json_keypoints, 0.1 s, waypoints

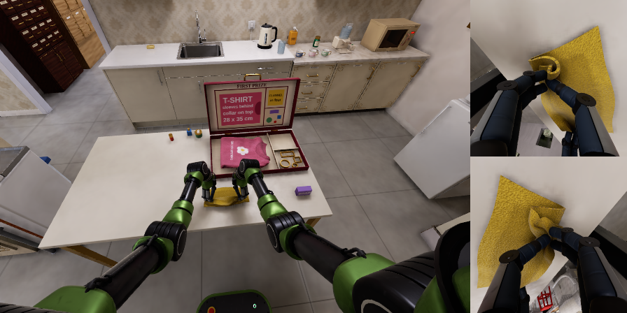R 600 -85 42, -34 0 -94, -79 -54 28, 0, tips 0 -6 144, 12 9 146, -12 9 146. L 606 74 43, -34 0 -94, 80 -52 -29, 0, tips 0 5 145, 12 -10 146, -12 -8 147. Base. Head -6 49. Camera 113 -8 937, 65 -7 -75, -10 -100 0
{"right": {"points": [641.0, -85.0, 155.1, 608.3, -79.2, 39.4, 592.4, -89.9, 45.1], "thumb": [0.0, -5.8, 143.9], "index": [11.5, 9.0, 146.0], "middle": [-11.5, 8.9, 145.5]}, "left": {"points": [646.2, 74.0, 156.0, 613.7, 69.2, 40.1, 597.6, 79.6, 45.9], "thumb": [0.0, 5.0, 145.1], "index": [11.5, -10.2, 146.4], "middle": [-11.5, -7.7, 146.6]}, "base": [0.0, 0.0, 0.000], "head": [-0.099, 0.851]}

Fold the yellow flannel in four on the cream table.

{"right": {"points": [638.9, -84.6, 157.3, 606.4, -78.8, 41.5, 590.5, -89.6, 47.2], "thumb": [0.0, 19.7, 127.6], "index": [11.5, -12.4, 134.7], "middle": [-11.5, -10.2, 135.6]}, "left": {"points": [645.2, 73.7, 157.1, 612.8, 69.3, 41.2, 596.8, 79.8, 47.0], "thumb": [0.0, -23.3, 126.4], "index": [11.5, 12.7, 134.9], "middle": [-11.5, 15.4, 134.0]}, "base": [-0.5, 0.5, -0.001]}
